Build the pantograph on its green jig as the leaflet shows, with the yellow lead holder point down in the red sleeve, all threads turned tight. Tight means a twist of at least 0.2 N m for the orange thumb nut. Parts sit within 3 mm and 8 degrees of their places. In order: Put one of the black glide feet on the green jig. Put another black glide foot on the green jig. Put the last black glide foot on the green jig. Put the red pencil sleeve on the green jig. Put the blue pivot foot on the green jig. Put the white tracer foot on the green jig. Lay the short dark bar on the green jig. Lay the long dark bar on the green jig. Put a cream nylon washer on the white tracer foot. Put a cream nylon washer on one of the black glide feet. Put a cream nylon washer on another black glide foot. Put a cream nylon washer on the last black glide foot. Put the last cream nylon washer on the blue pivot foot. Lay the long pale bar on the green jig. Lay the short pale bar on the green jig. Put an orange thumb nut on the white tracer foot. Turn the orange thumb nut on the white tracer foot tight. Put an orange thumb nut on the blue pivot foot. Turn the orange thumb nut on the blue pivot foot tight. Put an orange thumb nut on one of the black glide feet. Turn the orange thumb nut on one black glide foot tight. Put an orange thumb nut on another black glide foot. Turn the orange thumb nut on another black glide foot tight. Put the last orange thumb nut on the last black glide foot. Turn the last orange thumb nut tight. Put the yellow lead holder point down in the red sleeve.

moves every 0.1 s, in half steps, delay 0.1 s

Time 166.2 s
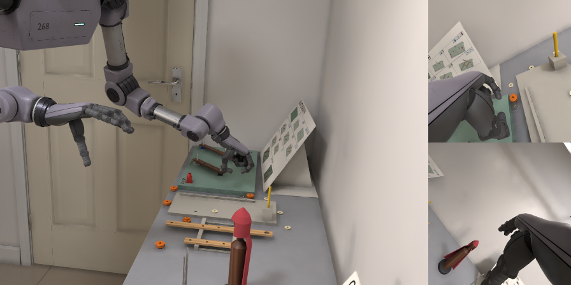C518 R446585497566571474575436515096t515488623i526605624m505606625r484606622l460602603e315571497 L526649628501600500403501476016t516476608i523434609m505456574r489460566l473462559e425586648

B511480541
Li500498501 B514473554
B517468565
B518466568
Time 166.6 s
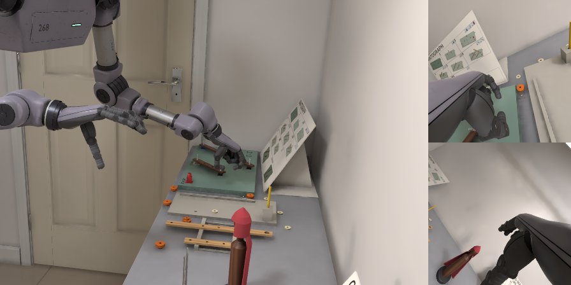C518 R455585496568571482573436524096t515488623i526605624m505606625r484606622l460602603e324571482 L518649635501600500407501464015t516474608i523432609m505456575r489460567l473462559e417586643

L500500500500500500500 B519466569
L503500499 B517469563
B515473555
B510480540
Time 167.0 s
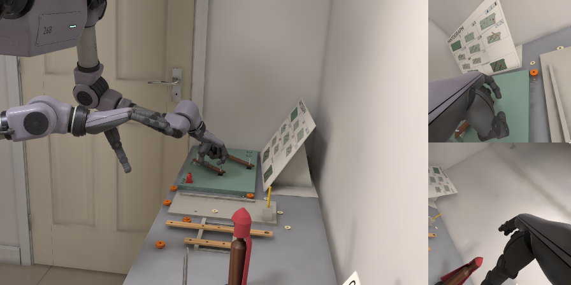C518 R469585494571571496567436538096t515488623i526605624m505606625r484606622l460602603e343571455 L504649643501600500415500447015t516474608i523432610m505456575r489460567l473462559e403586632

B506488525
hold
hold
hold
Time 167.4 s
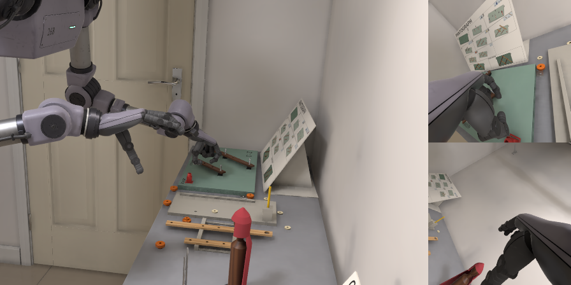C518 R473585495571571501564436542096t515488623i526605624m505606625r484606622l460602603e353571446 L499649646501600500419501442015t516474608i523432610m505456575r489460567l473462559e398586626

hold
hold
hold
L511494479500508500500
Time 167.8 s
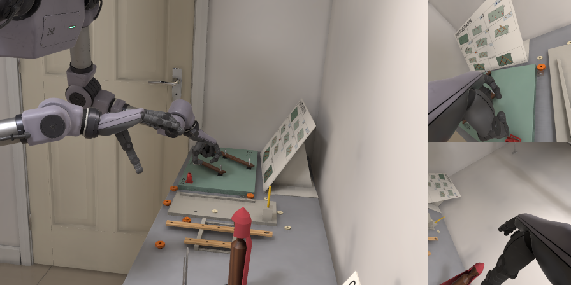C518 R473585495571571500564436542096t515488623i526605624m505606625r484606622l460602603e353571446 L499649646501600500419501442015t516474608i523432610m505456575r489460567l473462559e398586627

L523490453499518502500
L538492427499528502500
L548496409500536500500
L552502398500542500500
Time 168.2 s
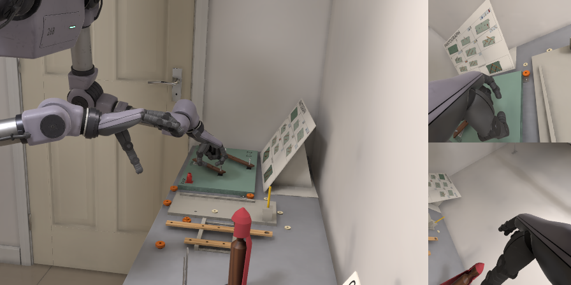C518 R473585495571571500564436542096t515488623i526605624m505606625r484606622l460602603e353571446 L505648635500600500411500455015t516474608i523432610m505456575r489460567l473462559e401588621

L555506393500544500500
L558510390498546499500
L557516392498546499500
L552520400500542500500
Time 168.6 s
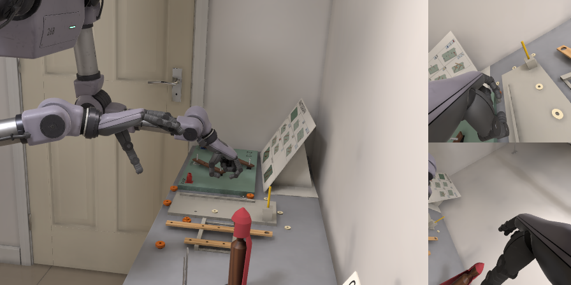C518 R473585495571571500564436542096t515488623i526605624m505606625r484606622l460602603e353571446 L517649612500600500401500486015t516474608i523432610m505456575r489460567l473462559e411592606

L546526409500538500500
L536532426498530499500
L529538445498524499500
L515540469500514500500
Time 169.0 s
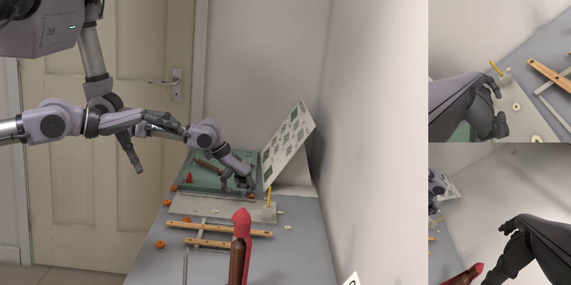C518 R473585495571571500564436542096t515488623i526605624m505606625r484606622l460602603e353571446 L526655595500600500401500512015t516474608i523432610m505456575r489460567l473462559e422591594

L505538489
L500524500
hold
hold
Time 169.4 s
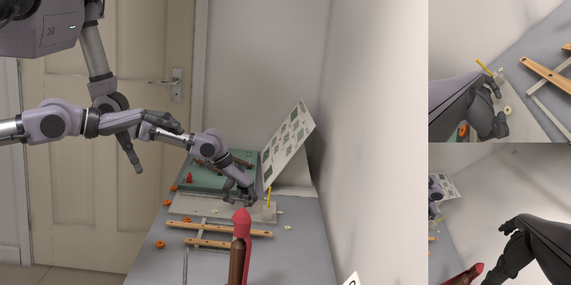C518 R473585495571571500564436542096t515488623i526605624m505606625r484606622l460602603e353571446 L527662592500600500401500516015t516474608i523432610m505456575r489460567l473462559e427590592

hold
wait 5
L498518499
L498534499
L498536499
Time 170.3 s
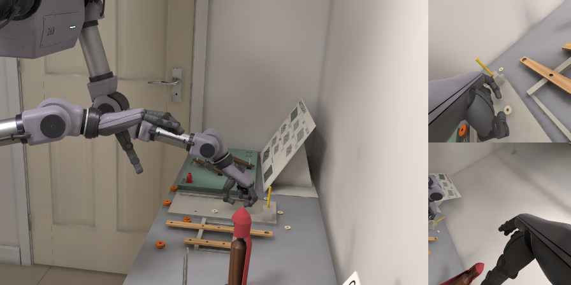C518 R473585495571571500564436542096t515488623i526605624m505606625r484606622l460602603e353571446 L527663592500600500401500516015t516474608i523432610m505456575r489460567l473462559e427590592

L500528500
L500516500
L500506500
hold
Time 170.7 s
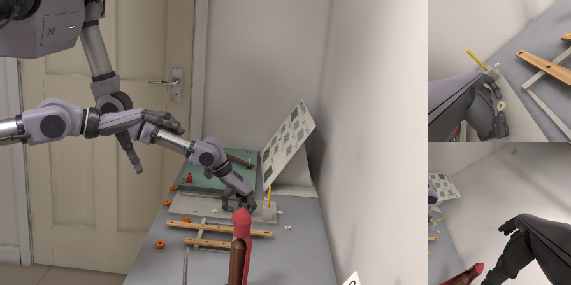C518 R473585495571571500564436542096t515488623i526605624m505606625r484606622l460602603e353571446 L527669592500600500401500516015t516474608i523432610m505456575r489460567l473462559e430589592

hold
hold
hold
L501502498
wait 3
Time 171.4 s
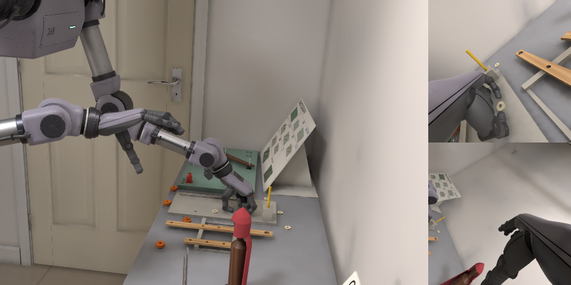C518 R473585495571571500564436542096t515488623i526605624m505606625r484606622l460602603e353571446 L527669592500600500401500516015t516474608i523433609m505456575r489460567l473462559e430589592

hold
hold
L500502500
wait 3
Lt500497500i500503500
Lt500495500i500504500
L498502499i500504500
Li500504500
Li500504500
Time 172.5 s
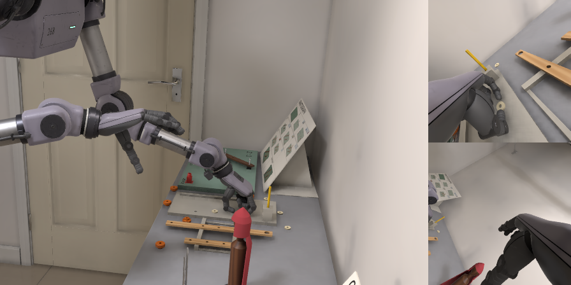C518 R473585495571571500564436542096t515488623i526605624m505606625r484606622l460602603e353571446 L527669592500600500401500516009t516470608i522436609m505456575r489460567l473462559e430589592

Li500504501
L500502500t500498501i500504501
Lt500501500i500499500
Lt500498499i500501499m500500499r500500498
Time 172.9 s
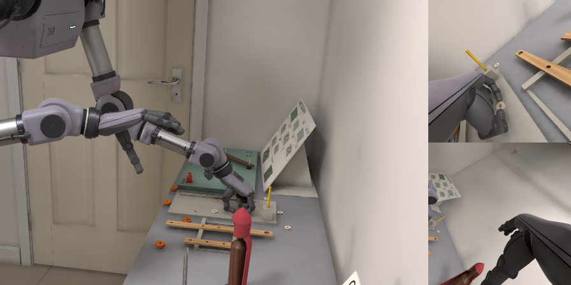C518 R473585495571571500564436542096t515488623i526605624m505606625r484606622l460602603e353571446 L528669592500600500401500516007t516470608i522440610m505456575r489460567l473462559e430589592

Lt501497498i500502498m500500497r500500497l500500497
hold
Lt500497499i499504499m500500497r500500497
Lm500500497r500500497l500500498
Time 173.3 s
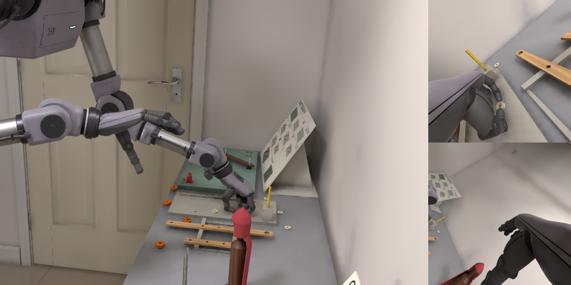C518 R473585495571571500564436542096t515488623i526605624m505606625r484606622l460602603e353571446 L527669592500600500401500516006t516469607i522440609m505456572r489460564l473462557e430589592

Lm500500497l500500498
Lm500500497r500500497l500500498
L499486502
L496460505m500500497r500499497l500499498
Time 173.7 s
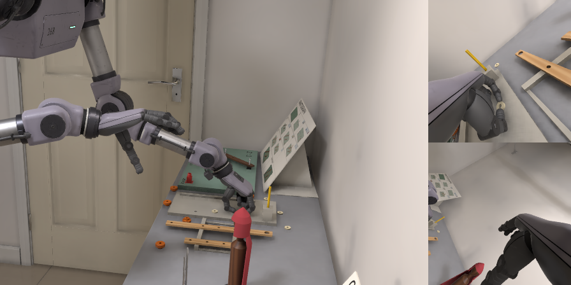C518 R473585495571571500564436542096t515488623i526605624m505606625r484606622l460602603e353571446 L528669592500600500401500516006t515469607i522440609m505456569r489460561l473462555e430589592

L491442529t501496499i500504498m500500497
L479442563498500499500
L469450591m500499498r500499499l500499499
L465462602500498500500
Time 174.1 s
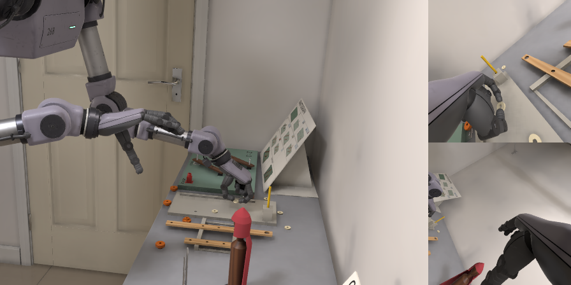C518 R473585495571571501564436542096t515488623i526605624m505606625r484606622l460602603e353571446 L525659598500600500401500515006t515469608i522441609m505456565r488459558l473461553e423591597

L464472604
L463478606
L462482610
L462484610500498500500
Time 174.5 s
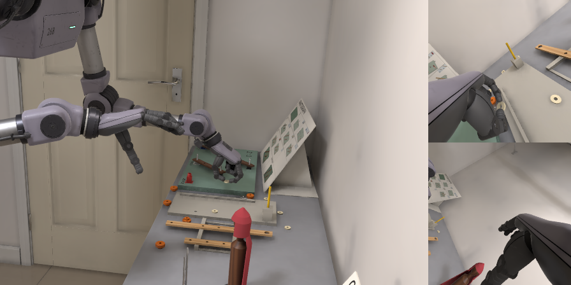C518 R473585495571571501564436542096t515488623i526605624m505606625r484606622l460602603e353571446 L517652620500600500401500514006t515469608i522441609m505455564r488458557l472461552e414589616

L462486610
L462488610
L463490608498498499500
L462492610
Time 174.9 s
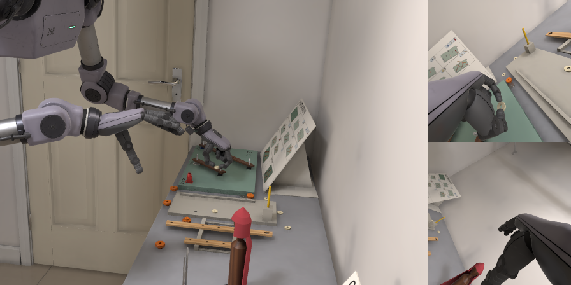C518 R473585495571571501564436542096t515488623i526605624m505606625r484606622l460602603e353571446 L509649643500600500401500514006t515469608i522441609m505455564r488458557l472461552e407581638

L460494613499498502500
L460494613500498500500
L463496608500498500500
L461500607500498500500
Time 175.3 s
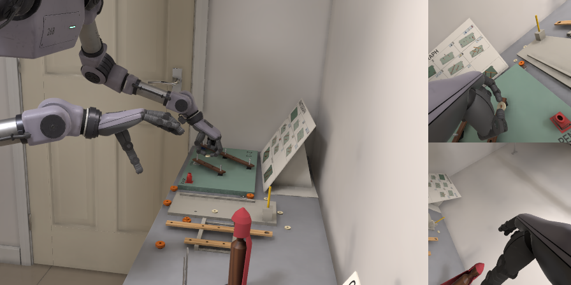C518 R473585495571571501564436542096t515488623i526605624m505606625r484606622l460602603e353571446 L501648666500600499401501512006t515469608i522441609m505455564r488458557l472461552e403568655

L464502604
L468502595500498500500
L476510570
L486524540
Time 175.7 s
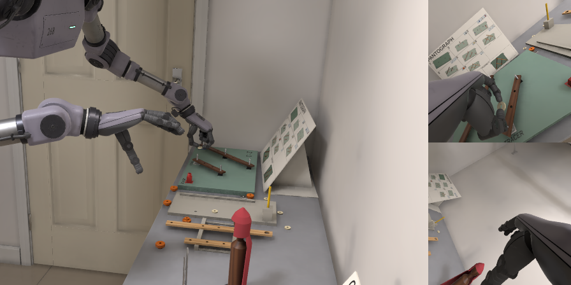C518 R473585495571571501564436542096t515488623i526605624m505606625r484606622l460602603e353571446 L493648687501600499401501511006t515469608i522441609m505455564r488458557l472461552e405558664

L494526515
L498514504
hold
hold
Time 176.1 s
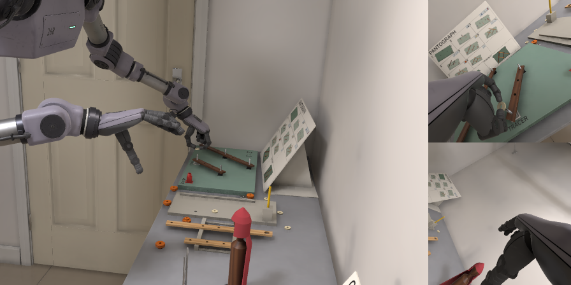C518 R473585495571571500564436542096t515488623i526605624m505606625r484606622l460602603e353571446 L491652693501600499401501511006t515469608i522441609m505455564r488458557l472461552e408559663

hold
hold
hold
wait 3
L500516496507500509500
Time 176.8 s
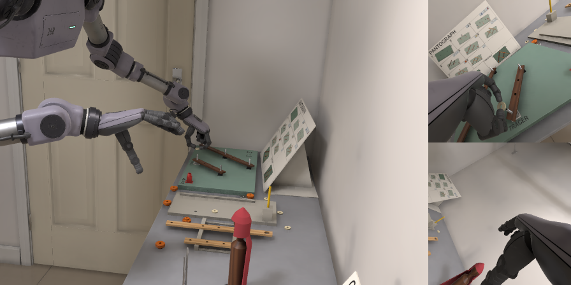C518 R473585495571571500564436542096t515488623i526605624m505606625r484606622l460602603e353571446 L491652693500600499401500511006t515469608i522441609m505455564r488458557l472461552e408560663

L500530494514500519500
L502526494511500515500
L503512499
L500504504
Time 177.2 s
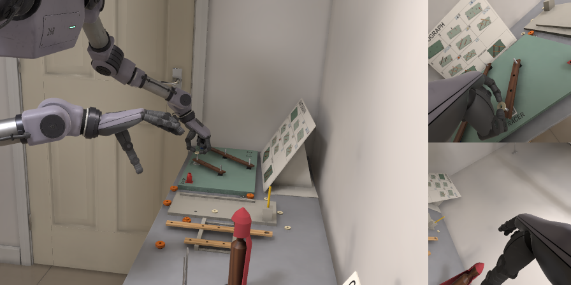C518 R473585495571571500564436542096t515488623i526605624m505606625r484606622l460602603e353571446 L491656692492600505401491511006t515469608i522441609m505455564r488458557l472461552e411565659

L501504503
L503506499
L500508500
L497514501
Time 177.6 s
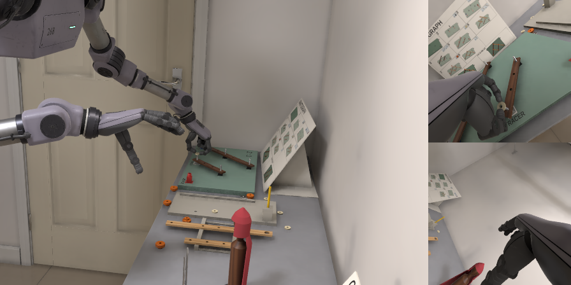C518 R473585495571571500564436542096t515488623i526605624m505606625r484606622l460602603e353571446 L491657693491599506401491511006t515469608i522441609m505455564r488458557l472461552e412565658

L500520500
L501520498
L501516498
L500510500
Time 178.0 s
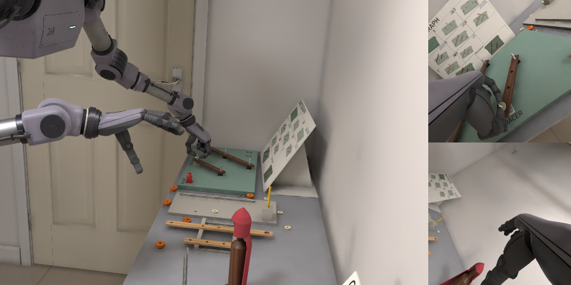C518 R473585495571571500564436542096t515488623i526605624m505606625r484606622l460602603e353571446 L491661693491599506401491511006t515469608i522441609m505455564r488458557l472461552e415567656

hold
hold
hold
Li500503499
Lt500499500i500501500
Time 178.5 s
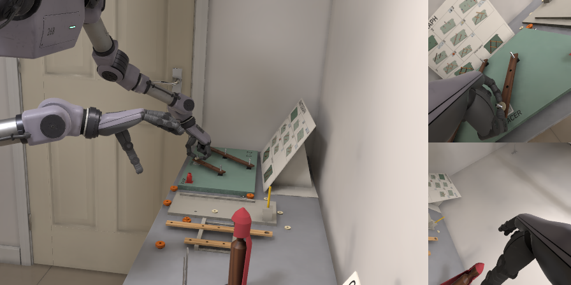C518 R473585495571571500564436542096t515488623i526605624m505606625r484606622l460602603e353571446 L491662693491599506401491511006t515469608i522441609m505455564r488458557l472461552e416568655

Lt500501500i500499500
hold
Lt500502500i500498500
Lt500503500i500496500m500501502r500501502l500501502
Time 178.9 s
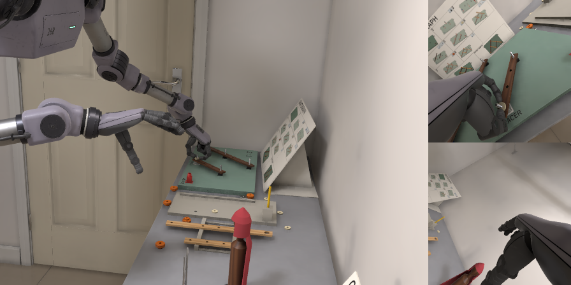C518 R473585495571571500564436542096t515488623i526605624m505606625r484606622l460602603e353571446 L491662693491599506401491511007t515469608i522440609m505455564r488458557l472461552e416568655

Lt500506500i501493500m500501505r500501505l500501504
Lt500504500m500500506r500501506l500501505
Lm500500506r500501506l500501505
Lm500500505
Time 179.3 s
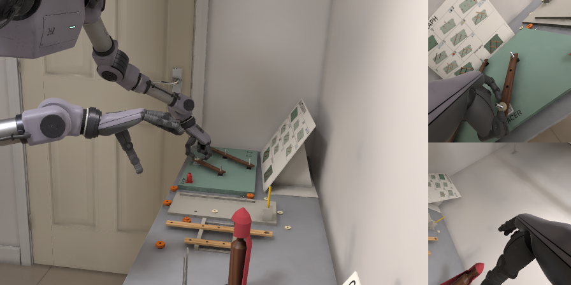C518 R473585495571571500564436542096t515488623i526605624m505606625r484606622l460602603e353571446 L491662693491599506401491511015t515474608i523434609m505456568r489459562l473462556e416568655

Lm500501504
Lr500500501l500500501
L500496500
L499474502
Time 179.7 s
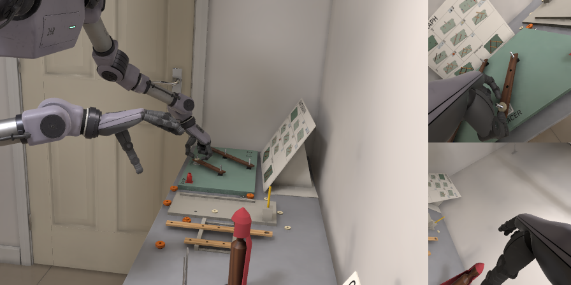C518 R473585495571571500564436542096t515488623i526605624m505606625r484606622l460602603e353571446 L491662693491599506401491511015t515475608i523433609m505457574r489460565l473462559e416568655

L500452494
L507454457500504500500
L514470413499508497500
L520488383497510497500
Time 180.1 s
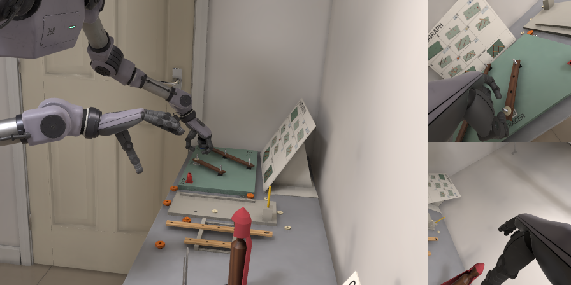C518 R473585495571571501564436542096t515488623i526605624m505606625r484606622l460602603e353571446 L491654690491599506401490512015t515475608i523433609m505457574r489460566l473462559e409564659

L522494373495510496500
L523498369497512497500
L523500369497512497500
L523502369497512497500
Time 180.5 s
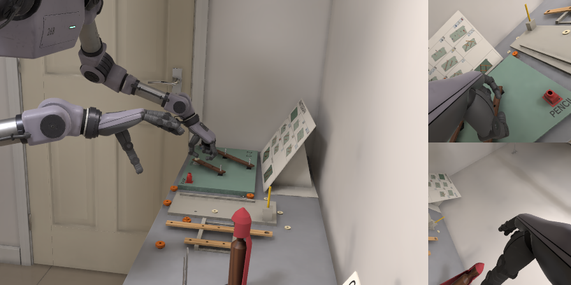C518 R473585495571571500564436542096t515488623i526605624m505606625r484606622l460602603e353571446 L496652664494600505402493519015t515475608i523433609m505457574r489460566l473462559e402571652

L522502371496512498500
L523504369496512498500
L523504369495512496500
L523506369495512496500
